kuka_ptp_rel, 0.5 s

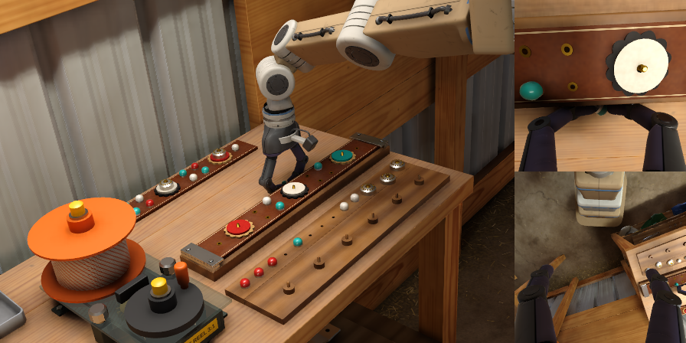R joints 136 -11 -99 92 -69 44 107, 284 16 303, 0 0 -100, 0 100 0, 126, tips 0 -74 146, 0 74 147. L joints 79 21 -138 19 -56 42 41, 491 461 -2, -1 1 -100, -42 91 1, 13, tips 0 16 129, 0 -13 129. Torso joints 580. Base. Camera -618 887 717, 83 -28 -49, -37 -92 -11

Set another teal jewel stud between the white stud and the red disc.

R: PTP_REL {A1 -0.01, A2 0.04, A3 0.02, A4 0.06, A5 0.00, A6 -0.02, A7 0.02}
L: PTP_REL {A1 0.93, A2 0.20, A3 0.26, A4 0.35, A5 -1.12, A6 -0.12, A7 -0.77}
L: GRIP(0.0)
L: SET_thumb({thumb_x 0.0, thumb_y 0.5, thumb_z 0.9})
L: SET_index({index_x 0.0, index_y -1.1, index_z 1.5})
